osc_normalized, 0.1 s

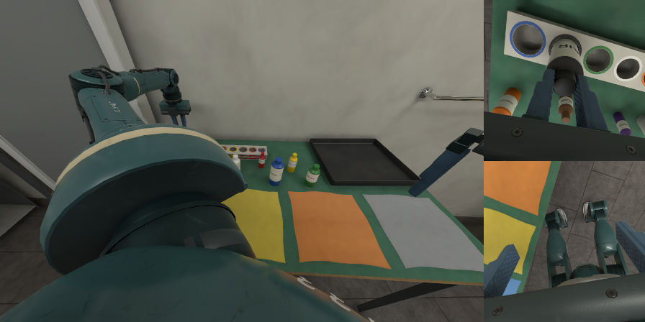R 352 15 349, 0 0 -100, 0 -100 0, 110. L 155 775 151, 0 1 -100, 87 -49 -1, 23. Base. Head 60 41. Camera 71 72 520, 37 65 -66, 87 -50 0

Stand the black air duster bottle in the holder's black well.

[0.000, 0.000, 0.000, 0.000, 0.000, 0.000, -1.00, 0.000, 0.000, 0.000, 0.004, 0.005, 0.000, 0.99, 0.000, 0.000, 0.000, 0.000, 0.000]
